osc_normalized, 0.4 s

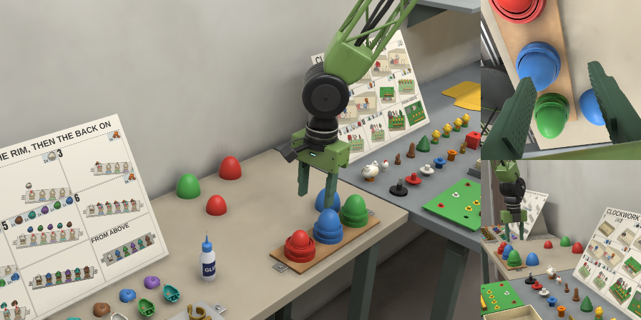R 698 63 88, 0 0 -100, 87 -50 0, 55. Base. Camera 636 1064 699, 19 -86 -47, -97 -22 1

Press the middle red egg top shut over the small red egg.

[0.557, -0.109, 0.020, 0.000, 0.000, 0.000, -0.05, 0.000, 0.000, 0.000]
